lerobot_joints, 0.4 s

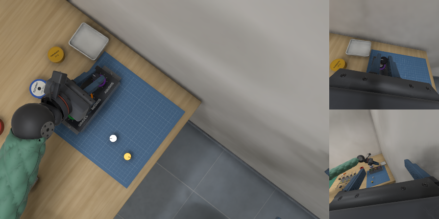R joints 3 -6 -24 131 46 -71 146, 553 163 1183, 34 93 -17, 94 -34 -1, 110. L joints -23 38 24 106 64 -47 152, 590 649 895, 76 -17 -63, -21 -98 0, 19. Torso joints 871. Camera 525 413 1821, 8 5 -100, 47 -88 -1
{"right_j1.pos": 2.6, "right_j2.pos": -6.4, "right_j3.pos": -24.4, "right_j4.pos": 131.0, "right_j5.pos": 46.4, "right_j6.pos": -71.2, "right_j7.pos": 146.0, "right_grip.pos": 100, "left_j1.pos": -23.3, "left_j2.pos": 37.8, "left_j3.pos": 23.7, "left_j4.pos": 106.1, "left_j5.pos": 64.1, "left_j6.pos": -46.5, "left_j7.pos": 151.9, "left_grip.pos": 17, "t1.pos": 871.1}

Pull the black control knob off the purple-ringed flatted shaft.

{"right_j1.pos": 2.6, "right_j2.pos": -6.4, "right_j3.pos": -24.4, "right_j4.pos": 131.0, "right_j5.pos": 46.4, "right_j6.pos": -71.2, "right_j7.pos": 146.0, "right_grip.pos": 100, "left_j1.pos": -22.0, "left_j2.pos": 38.7, "left_j3.pos": 23.6, "left_j4.pos": 104.7, "left_j5.pos": 64.9, "left_j6.pos": -47.0, "left_j7.pos": 151.5, "left_grip.pos": 0, "t1.pos": 871.1}
